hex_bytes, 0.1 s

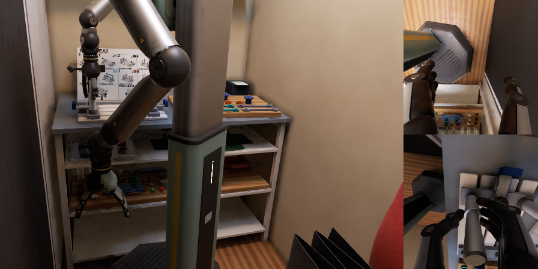R -454 384 1426, 0 100 1, -49 -1 87, 27, tips 0 -20 143, 23 19 145, 0 25 146, -23 21 146. L -279 630 920, -1 100 -2, -96 -1 -29, 126, tips 0 76 145, 23 -74 147, 0 -74 147, -23 -74 147. Base. Camera 1301, 2 35 94, 100 -6 0

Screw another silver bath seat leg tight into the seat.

8067FF7FF8027F8A9CE8A800800800800800800800800800800800800800800800800800800000800800800800800800800800800800800800800800800
